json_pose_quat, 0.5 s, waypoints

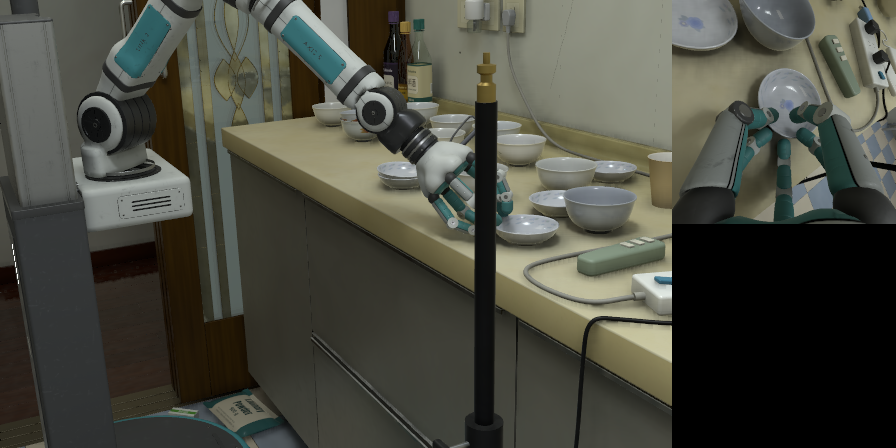R 535 -561 297, 48 -57 -66, -86 -46 -23, 33, tips 0 -24 147, 23 -7 146, 15 20 146, -14 20 147, -23 -7 147. Base. Camera -220 -1626 695, 39 87 -30, 91 -42 -5
{"arm": {"position": [0.535, -0.561, 0.297], "rotation": [0.112, 0.756, -0.509, 0.395], "gripper": 0.033, "thumb": [0.000, -0.024, 0.147], "index": [0.023, -0.007, 0.146], "middle": [0.015, 0.020, 0.146], "ring": [-0.014, 0.020, 0.147], "little": [-0.023, -0.007, 0.147]}, "base": [0.000, 0.000, 0.000]}

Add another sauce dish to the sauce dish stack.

{"arm": {"position": [0.538, -0.564, 0.292], "rotation": [0.112, 0.756, -0.509, 0.396], "gripper": 0.017, "thumb": [0.000, -0.015, 0.147], "index": [0.017, -0.006, 0.146], "middle": [0.010, 0.014, 0.147], "ring": [-0.009, 0.013, 0.147], "little": [-0.014, -0.004, 0.147]}}
